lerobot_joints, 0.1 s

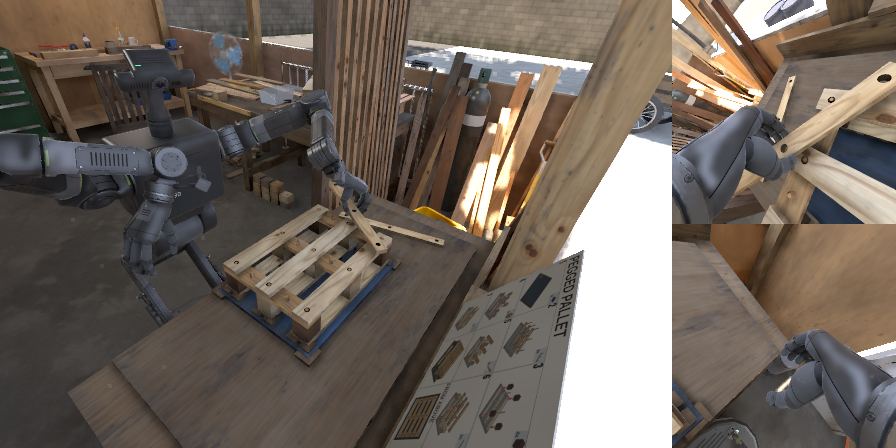R joints 145 39 -118 131 -76 104 -34, 346 -225 210, 0 0 -100, 37 -93 0, 62, tips 15 8 125, 21 85 126, 4 85 126, -12 85 122, -27 88 109. L joints 127 45 -119 102 75 -91 107, 528 299 168, 1 0 -100, -59 -81 0, 28, tips 16 -27 124, 20 -70 125, 4 -70 125, -13 -70 121, -28 -67 110. Torso joints 247. Base. Camera 980 -443 726, -47 67 -58, 80 60 5
{"right_j1.pos": 145.3, "right_j2.pos": 38.8, "right_j3.pos": -117.9, "right_j4.pos": 130.6, "right_j5.pos": -76.0, "right_j6.pos": 103.8, "right_j7.pos": -34.2, "right_grip.pos": 65, "right_thumb_x.pos": 15.0, "right_thumb_y.pos": 8.1, "right_thumb_z.pos": 124.8, "right_index_x.pos": 20.7, "right_index_y.pos": 85.1, "right_index_z.pos": 125.6, "right_middle_x.pos": 3.7, "right_middle_y.pos": 85.3, "right_middle_z.pos": 125.6, "right_ring_x.pos": -12.1, "right_ring_y.pos": 85.3, "right_ring_z.pos": 121.5, "right_little_x.pos": -27.5, "right_little_y.pos": 88.3, "right_little_z.pos": 109.4, "left_j1.pos": 126.8, "left_j2.pos": 44.7, "left_j3.pos": -119.0, "left_j4.pos": 102.4, "left_j5.pos": 74.8, "left_j6.pos": -90.8, "left_j7.pos": 107.2, "left_grip.pos": 29, "left_thumb_x.pos": 15.8, "left_thumb_y.pos": -27.1, "left_thumb_z.pos": 123.8, "left_index_x.pos": 20.5, "left_index_y.pos": -70.5, "left_index_z.pos": 125.4, "left_middle_x.pos": 3.7, "left_middle_y.pos": -70.1, "left_middle_z.pos": 125.2, "left_ring_x.pos": -12.6, "left_ring_y.pos": -69.5, "left_ring_z.pos": 121.3, "left_little_x.pos": -27.8, "left_little_y.pos": -67.5, "left_little_z.pos": 109.7, "t1.pos": 246.8, "forward.pos": 0.0, "left.pos": 0.0, "turn_left.pos": 0.0}

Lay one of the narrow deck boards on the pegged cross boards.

{"right_j1.pos": 145.3, "right_j2.pos": 38.9, "right_j3.pos": -117.9, "right_j4.pos": 130.7, "right_j5.pos": -76.0, "right_j6.pos": 103.9, "right_j7.pos": -34.1, "right_grip.pos": 65, "right_thumb_x.pos": 15.0, "right_thumb_y.pos": 8.0, "right_thumb_z.pos": 124.8, "right_index_x.pos": 20.7, "right_index_y.pos": 85.3, "right_index_z.pos": 125.6, "right_middle_x.pos": 3.7, "right_middle_y.pos": 85.5, "right_middle_z.pos": 125.7, "right_ring_x.pos": -12.0, "right_ring_y.pos": 85.5, "right_ring_z.pos": 121.6, "right_little_x.pos": -27.5, "right_little_y.pos": 88.2, "right_little_z.pos": 109.4, "left_j1.pos": 127.4, "left_j2.pos": 44.3, "left_j3.pos": -117.5, "left_j4.pos": 108.1, "left_j5.pos": 74.4, "left_j6.pos": -87.5, "left_j7.pos": 103.6, "left_grip.pos": 13, "left_thumb_x.pos": 16.7, "left_thumb_y.pos": -54.8, "left_thumb_z.pos": 113.8, "left_index_x.pos": 20.5, "left_index_y.pos": -53.4, "left_index_z.pos": 120.4, "left_middle_x.pos": 4.1, "left_middle_y.pos": -62.1, "left_middle_z.pos": 123.0, "left_ring_x.pos": -12.1, "left_ring_y.pos": -65.4, "left_ring_z.pos": 120.3, "left_little_x.pos": -27.8, "left_little_y.pos": -67.3, "left_little_z.pos": 109.6, "t1.pos": 246.8, "forward.pos": 0.0, "left.pos": 0.1, "turn_left.pos": 0.0}
